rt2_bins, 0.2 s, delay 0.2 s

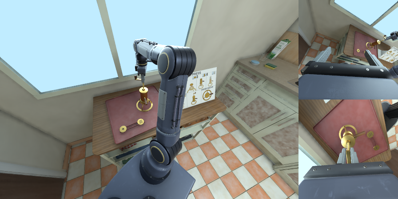R 438 -441 294, 0 0 -100, -63 78 0, 14. L 323 264 500, 58 -47 -66, -31 -88 36, 110. Base. Head -47 49. Camera 23 -57 732, 45 -48 -75, -73 -68 0

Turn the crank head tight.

0 128 128 128 128 128 56 255 128 128 128 128 128 128 0 128 128 128 128 128
